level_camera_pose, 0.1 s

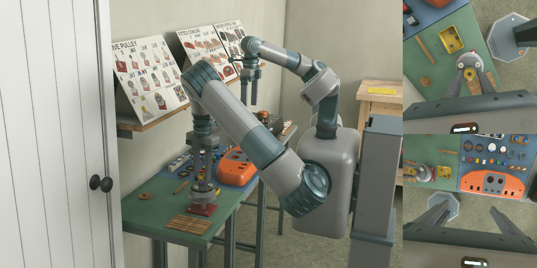R 206 478 1846, 0 100 0, 40 0 92, 128. L 7 684 1578, 0 100 0, 76 0 -65, 43. Camera 1632, 0 31 95, 100 0 0
R551619711500600500540500592128 L502671644500600500576500435043

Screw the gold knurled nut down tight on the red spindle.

R552619711500600500540500592128 L502671645500600499561499420003
